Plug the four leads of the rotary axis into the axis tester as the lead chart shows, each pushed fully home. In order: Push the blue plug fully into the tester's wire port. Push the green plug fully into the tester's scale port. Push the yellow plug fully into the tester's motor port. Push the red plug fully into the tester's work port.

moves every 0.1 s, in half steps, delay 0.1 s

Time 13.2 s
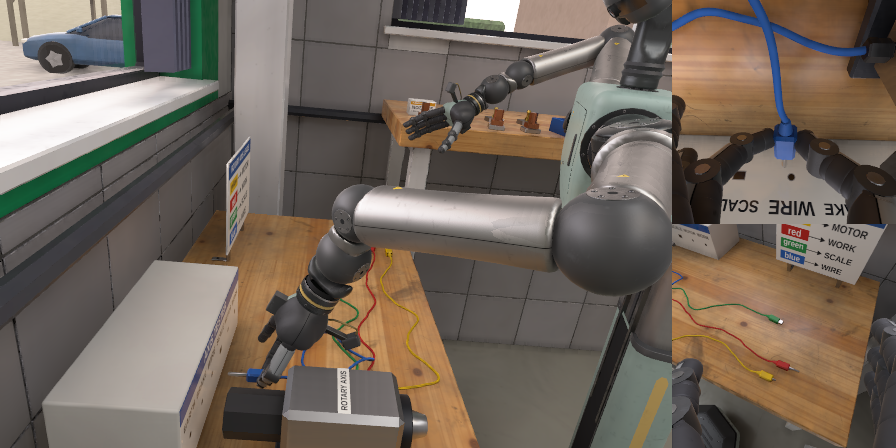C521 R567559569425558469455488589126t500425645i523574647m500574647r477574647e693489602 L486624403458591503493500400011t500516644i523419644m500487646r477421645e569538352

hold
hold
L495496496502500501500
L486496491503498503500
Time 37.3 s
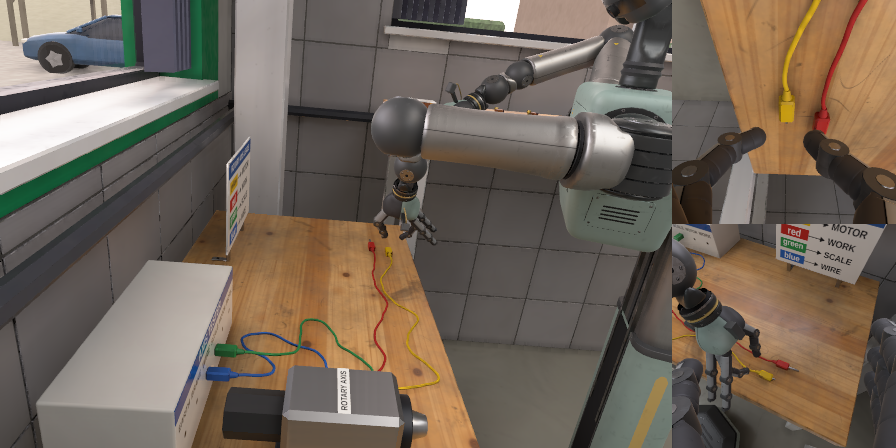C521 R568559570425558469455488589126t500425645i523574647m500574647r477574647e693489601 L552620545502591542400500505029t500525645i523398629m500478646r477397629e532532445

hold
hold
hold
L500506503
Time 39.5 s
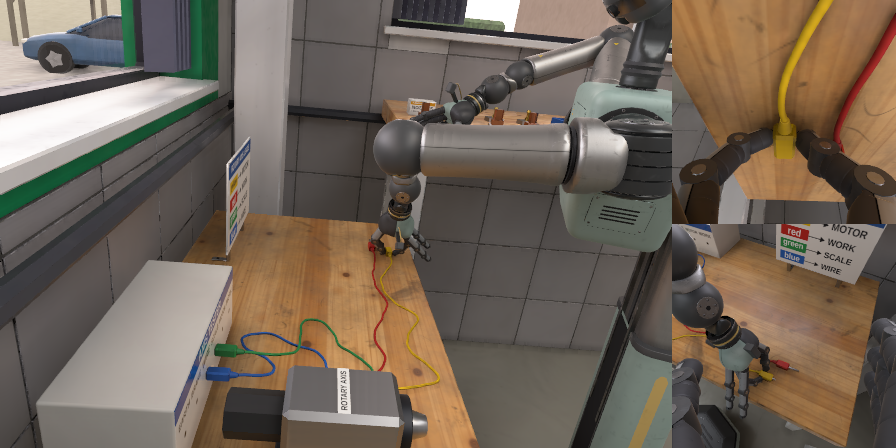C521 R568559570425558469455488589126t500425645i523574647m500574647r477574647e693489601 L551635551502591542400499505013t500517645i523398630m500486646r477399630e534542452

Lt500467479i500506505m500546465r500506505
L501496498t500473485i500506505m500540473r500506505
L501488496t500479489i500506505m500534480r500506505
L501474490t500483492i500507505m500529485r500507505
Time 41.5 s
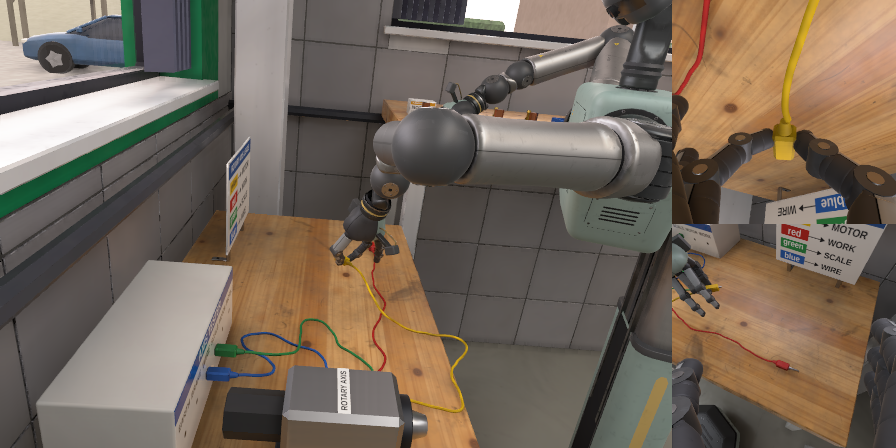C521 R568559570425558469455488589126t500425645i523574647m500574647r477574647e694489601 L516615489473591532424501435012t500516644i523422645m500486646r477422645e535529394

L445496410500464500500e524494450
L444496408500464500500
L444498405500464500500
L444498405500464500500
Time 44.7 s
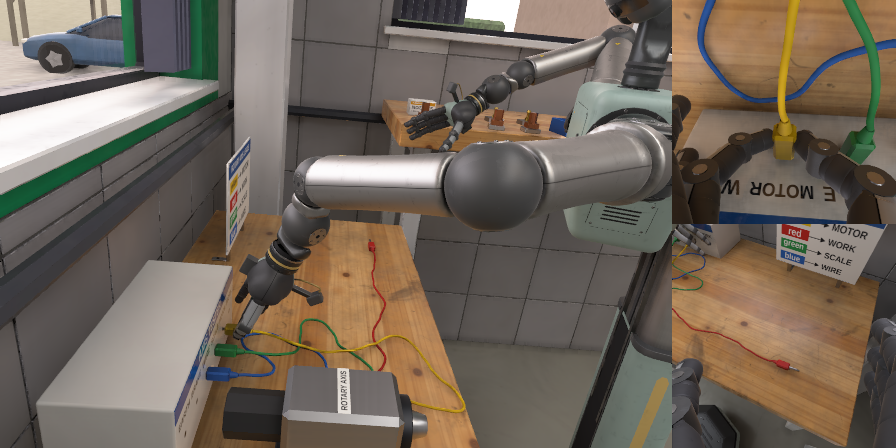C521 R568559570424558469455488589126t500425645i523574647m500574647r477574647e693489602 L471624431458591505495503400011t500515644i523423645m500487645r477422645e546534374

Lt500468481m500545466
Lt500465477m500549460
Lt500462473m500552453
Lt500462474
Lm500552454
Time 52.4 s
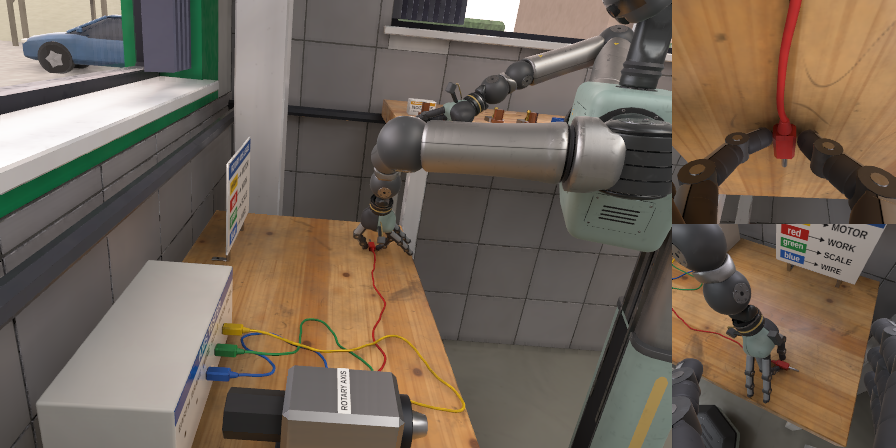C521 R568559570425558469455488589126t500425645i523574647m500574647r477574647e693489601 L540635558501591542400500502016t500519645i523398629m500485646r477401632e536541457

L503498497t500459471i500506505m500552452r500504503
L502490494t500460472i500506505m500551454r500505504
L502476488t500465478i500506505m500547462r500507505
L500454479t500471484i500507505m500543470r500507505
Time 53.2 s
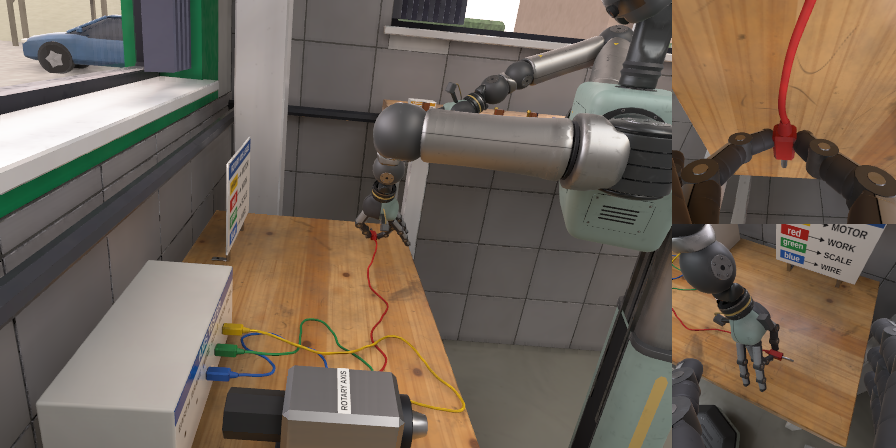C521 R568559570425558469455488589126t500425645i523574647m500574647r477574647e694489601 L538621549498591542400499496011t500516644i523413640m500487645r477414642e532531445

L458472413501468498500t500475487i500507503m500536477e486484420
L454488409498466499500i500506503r500502501
L453494410500464500500t500481492i500505502m500529485r500501500
L454498412500464500500i500504502m500528485
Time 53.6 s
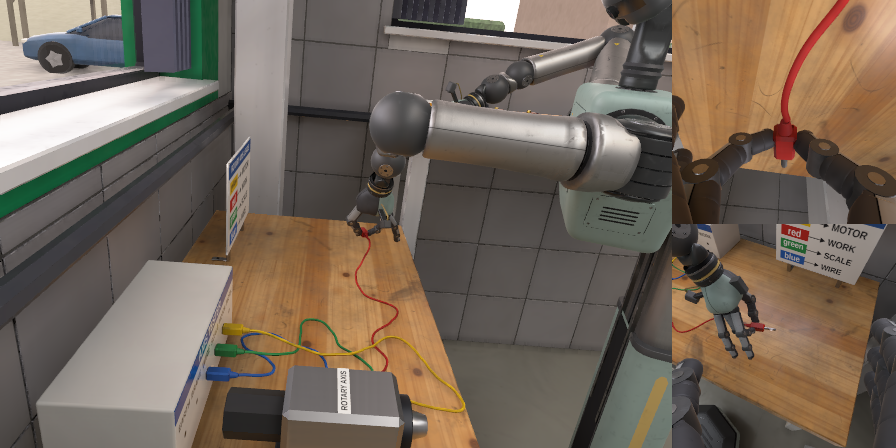C521 R568559570425558469455488589126t500425645i523574647m500574647r477574647e693489601 L529615530489591541404500473011t500516644i523420644m500487645r477418644e529529428

L454496412500464500500i500502501r500501500
L453496410500464500500r500502501e504496433
L453496410500464500500e506490440
L453496410500464500500
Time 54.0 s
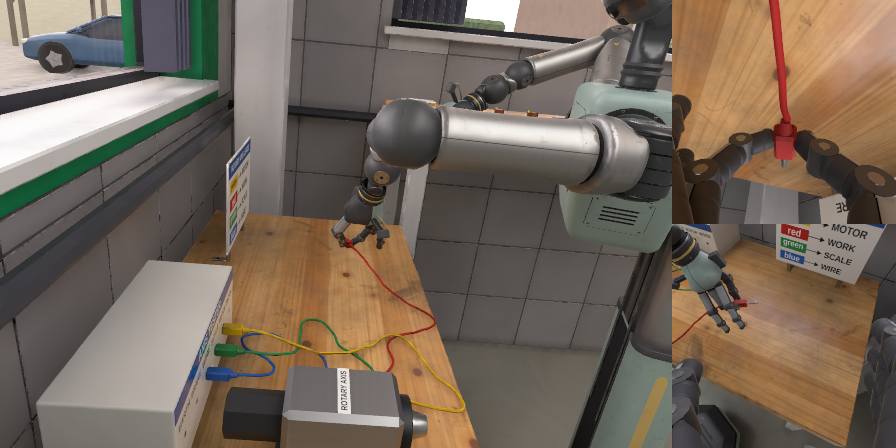C521 R568559570424558469455488589126t500425645i523574647m500574647r477574647e693489601 L518615511478591536415500448012t500516644i523423646m500487645r477420644e530528412

L454498412498464499500
L451496412498464499500
L452496415500464500500
L453496413500464500500
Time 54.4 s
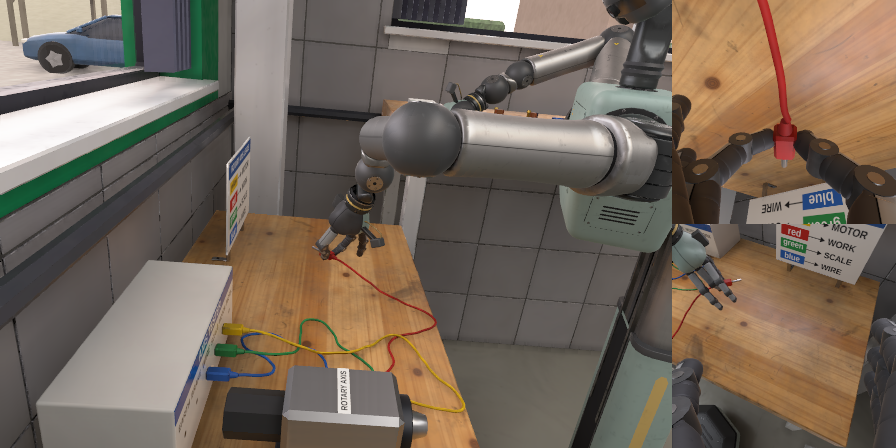C521 R568559570425558469455488589126t500425645i523574647m500574647r477574647e693489601 L507615493470591529432501427012t500516644i523423646m500487645r477421645e533529399

L454496412499464502500e516494456
L454496412499464502500e516492459
L454496415500464500500
L456500416500464500500
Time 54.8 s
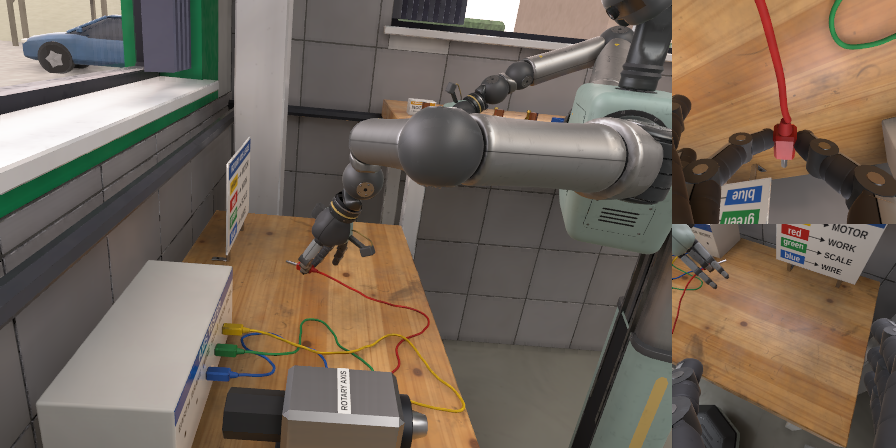C521 R568559570424558469455488589126t500425645i523574647m500574647r477574647e694489601 L496614474463591519454500411012t500516644i523423646m500487645r477421645e537528389

L460508414500464500500
L466518419500464500500
L473528420499466502500
L481534432499470502500e507508485
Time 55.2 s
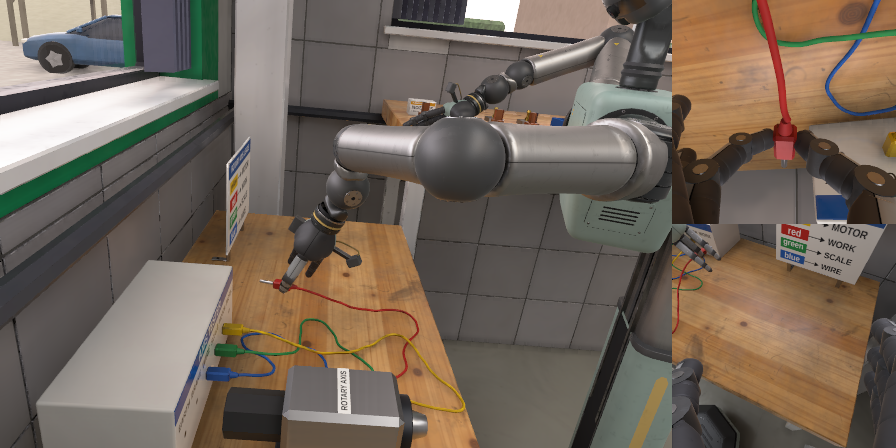C521 R568559570425558469455488589126t500425645i523574647m500574647r477574647e693489601 L487617456459591509480500402012t500516644i523423646m500487645r477421645e541531382

L486536449500476500500e506508492
L483524473500486500500
L482512490
L487500500
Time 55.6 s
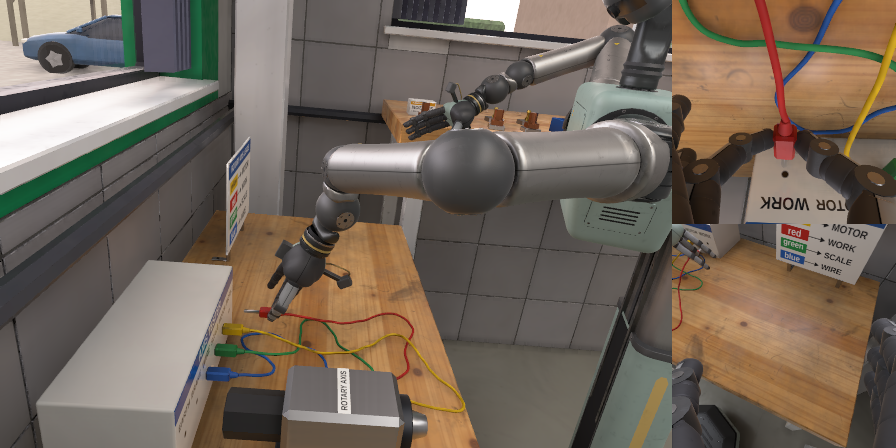C521 R568559570425558469455488589126t500425645i523574647m500574647r477574647e693489601 L483624446458591502495500400012t500516644i523423646m500487645r477421645e541532381

hold
hold
hold
hold
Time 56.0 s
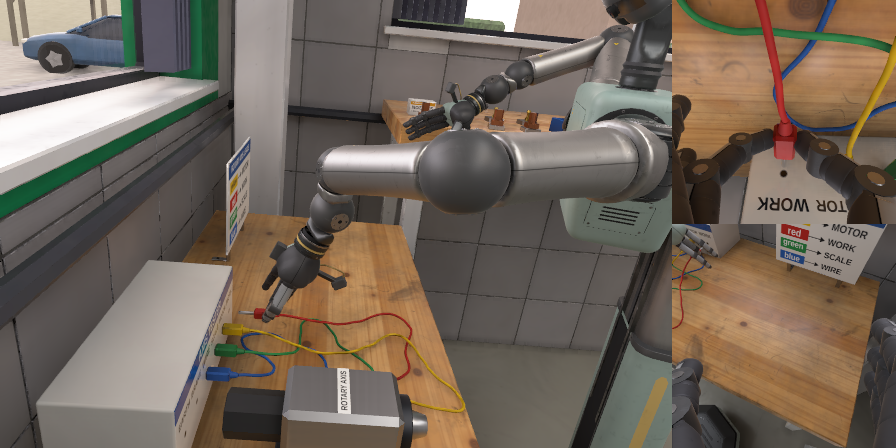C521 R568559570425558469455488589126t500425645i523574647m500574647r477574647e693489601 L482624446458591502494500400012t500516644i523423646m500487645r477421645e541532381

hold
L503498500
hold
L503498500
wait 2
L492500501502500501500
L484498500503498503500
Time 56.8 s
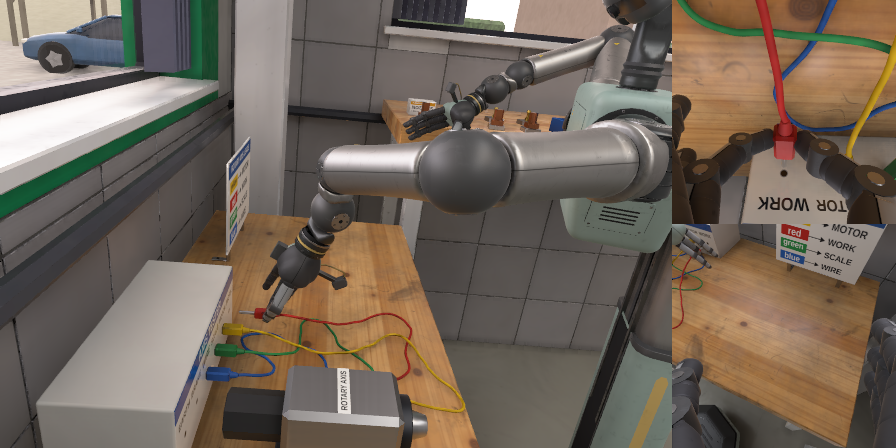C521 R568559570425558469455488589126t500425645i523574647m500574647r477574647e693489601 L482624447458591502494500400012t500516644i523423646m500487645r477421645e541532381

L482498500503498503500
L483498499503500503500
L483498499
L483498499
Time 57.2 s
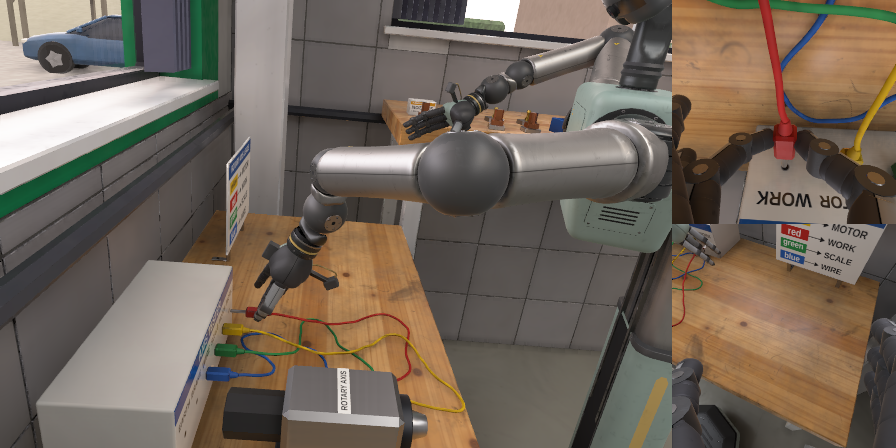C521 R567559570425558469455488589126t500425645i523574647m500574647r477574647e693489601 L477624447456590504495502400012t500516644i523423646m500487645r477421645e541533382

L483498499
L483498499
L482498500
L477498499t500477488m500533480
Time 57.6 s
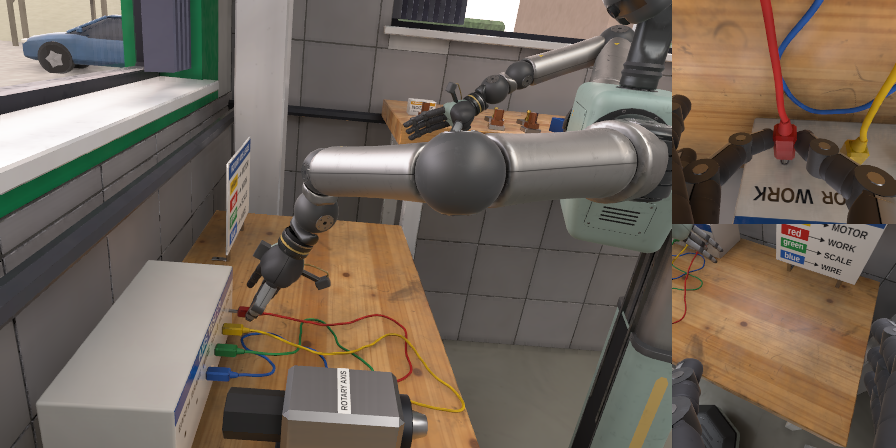C521 R568559570424558469455488589126t500425645i523574647m500574647r477574647e693489601 L473623447457590504495502400012t500516644i523423646m500487645r477421645e540533383

L477500499t500473485m500539475
L473498498t500469482m500543469
L470498498t500467479m500547463
L474498499t500464476m500550457
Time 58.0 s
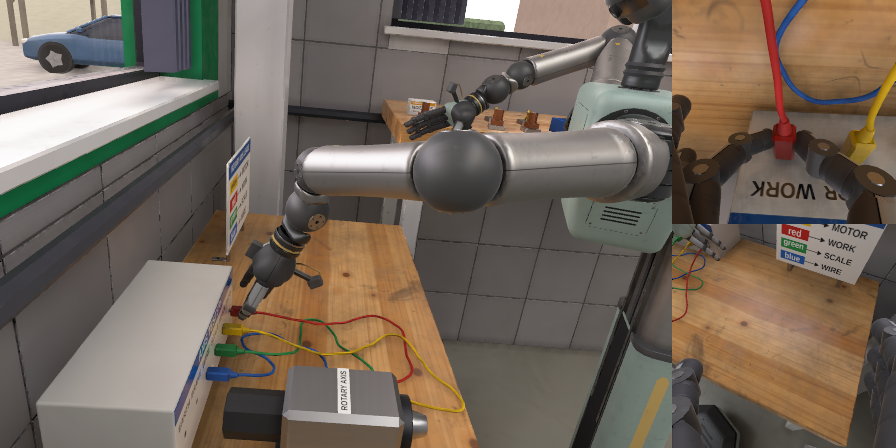C521 R568559570424558469455488589126t500425645i523574647m500574647r477574647e693489601 L470624446457590504495502400011t500515643i523423646m500487645r477421645e539533385

L482498500t500462474m500552453r500501500
L482498500
Lt500463475
hold
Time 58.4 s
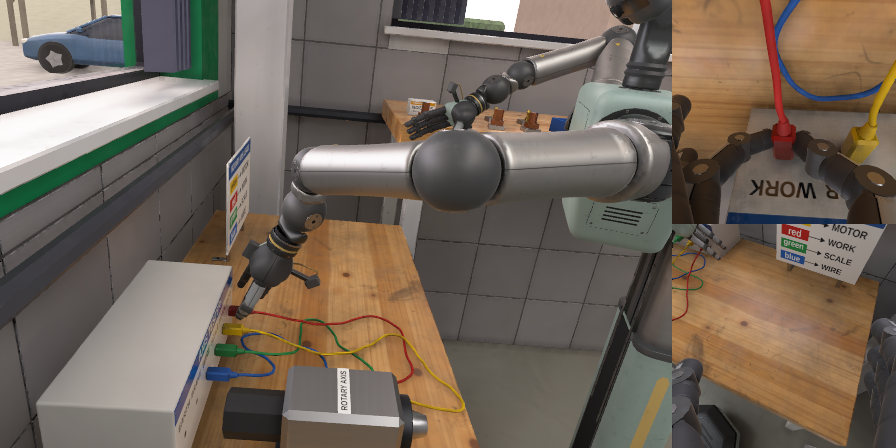C521 R568559570424558469455488589126t500425645i523574647m500574647r477574647e693489602 L470624446458590504495502400010t500514643i523423646m500487645r477422645e539533386

hold
L489498501
L494498500
L500498500
L504498501
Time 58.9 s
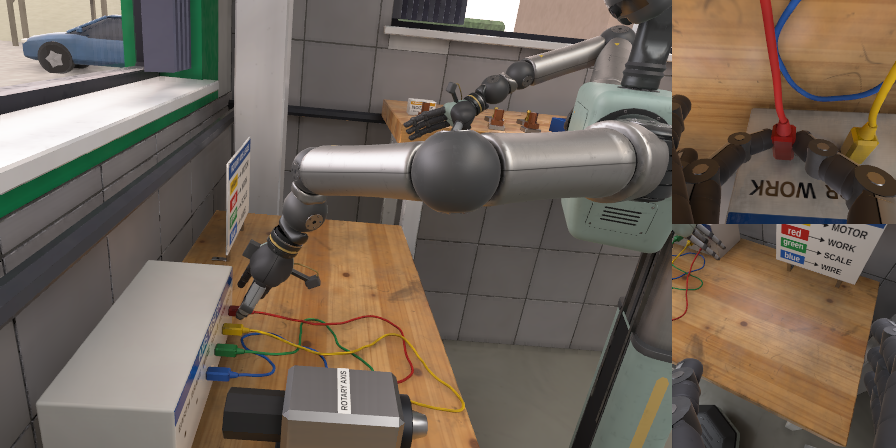C521 R567559570425558469455488589126t500425645i523574647m500574647r477574647e693489602 L470624446457590504495502400010t500514643i523423646m500487645r477422645e539533385

L504498501
L504498501
hold
hold
L502498501t500470482m500544468
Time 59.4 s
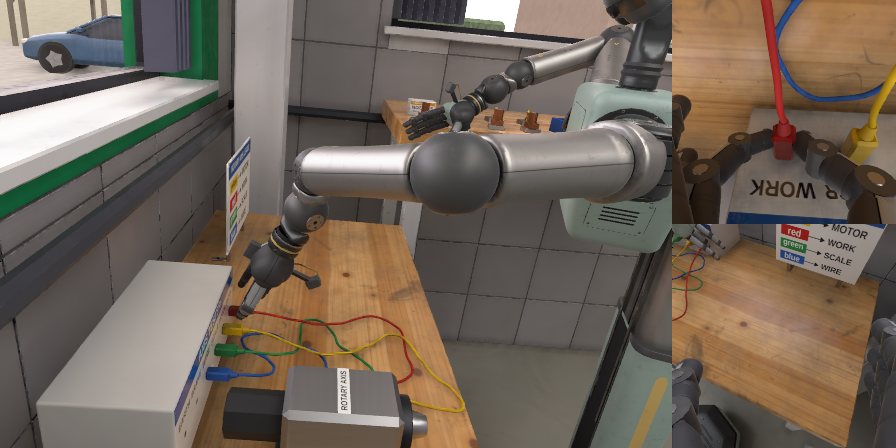C521 R567559570425558469455488589126t500425645i523574647m500574647r477574647e693489601 L470624446457590504495502400010t500515643i523423646m500487645r477422645e539533384

Lt500489496m500518493
L500496500t500501500m500501500
L500496500m500499500
L500496500t500500499
L502492501t500500499
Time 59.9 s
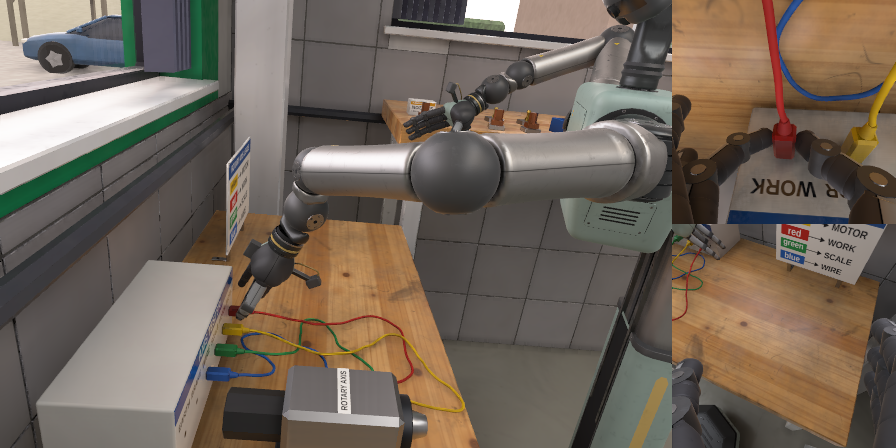C521 R568559570425558469455488589126t500425645i523574647m500574647r477574647e693489601 L470623447457590504495502400015t500517643i523423646m500484646r477422645e539533384

L504484501t500502499m500498499
L508474499t500503500m500497500
L517458496m500497500
L525442492t500503501i500492496m500496501r500492496e510468485
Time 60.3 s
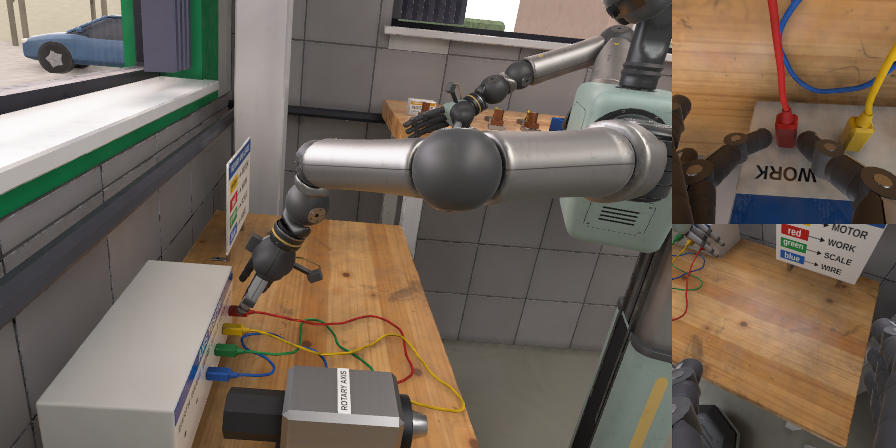C521 R567559570425558469455488589126t500425645i523574647m500574647r477574647e694489601 L471618447456590504495502400020t500520643i523423646m500482646r477422645e540531383

L536430486i500486492r500485491
L548424477t500503501i500483490m500497500r500484490
L557428470i500487491m500498500r500485490
L561432465t500502501i500489492m500498500r500489492
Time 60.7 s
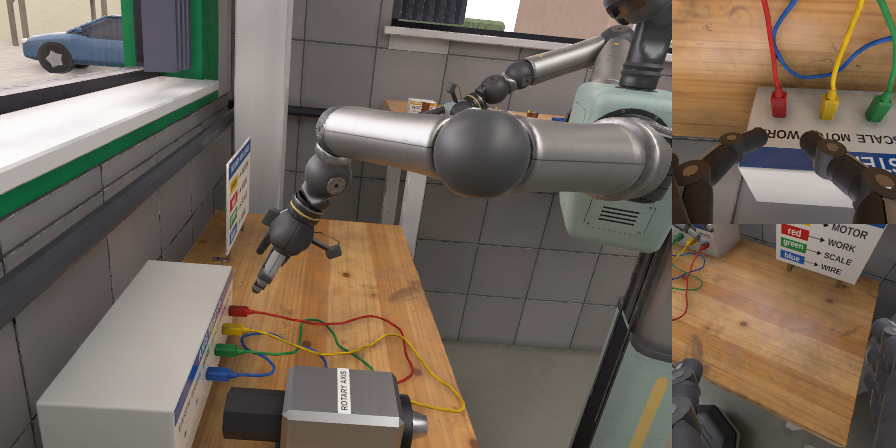C521 R568559570425558469455488589126t500425645i523574647m500574647r477574647e694489601 L479604443456590504495502400025t500522644i523408638m500479646r477408637e544526378

L557444467i500491493e532474462
L547454472r500496497e529464472
L534468481e521472481
L522480490r500499499e512480492
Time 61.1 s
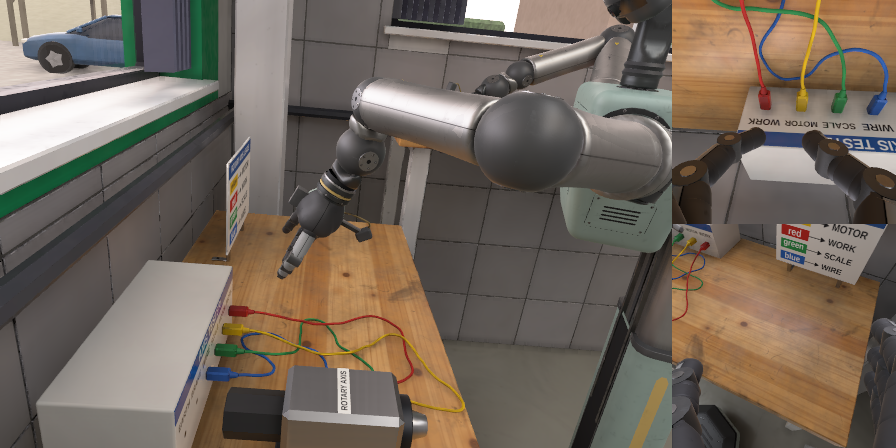C521 R568559569425558469455488589126t500425645i523574647m500574647r477574647e693489601 L490593437456590504495502400028t500524645i523398630m500478646r477398630e551520369

L509490495
hold
Lr500497497
hold
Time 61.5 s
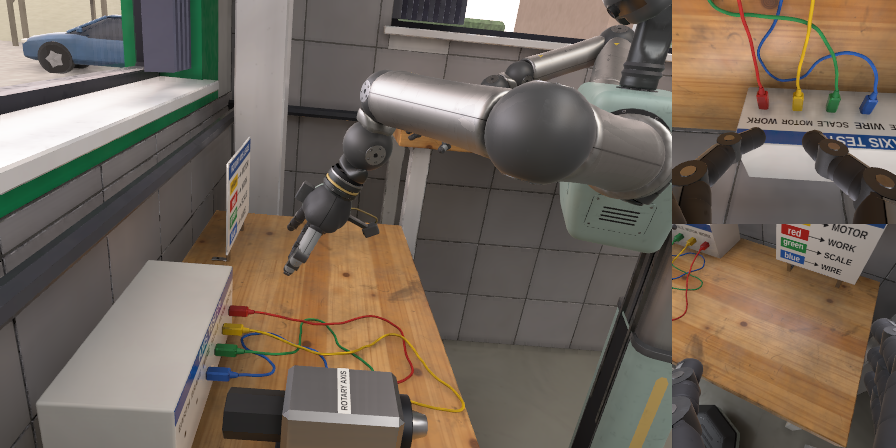C521 R567559570425558469455488589126t500425645i523574647m500574647r477574647e693489601 L491591436456590504495502400028t500524645i523398630m500478646r477400632e553517367

hold
hold
hold
hold
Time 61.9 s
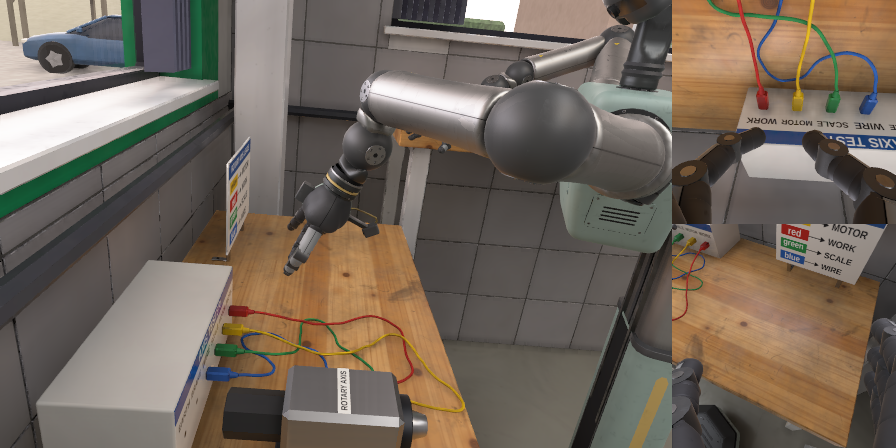C521 R568559570425558469455488589126t500425645i523574647m500574647r477574647e693489601 L492591436456590504495502400028t500524645i523398630m500478646r477400631e553517367

hold
hold
hold
hold
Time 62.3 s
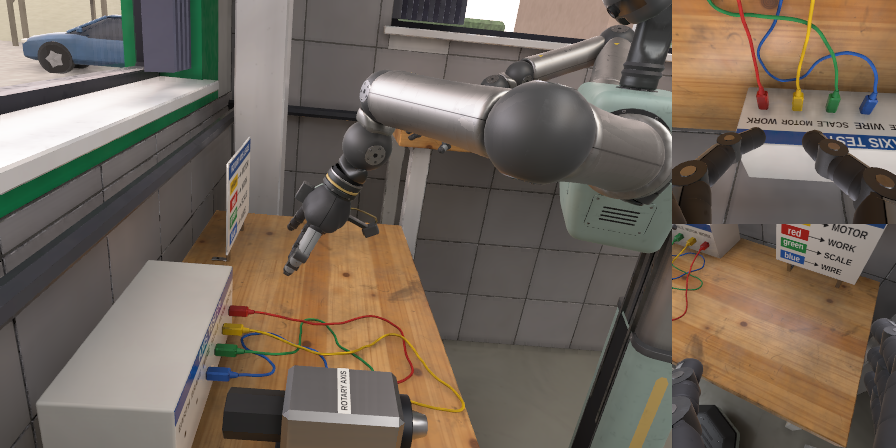C521 R567559570425558469455488589126t500425645i523574647m500574647r477574647e693489601 L491591436456590504495502400028t500524645i523398630m500478646r477399631e553517367

done
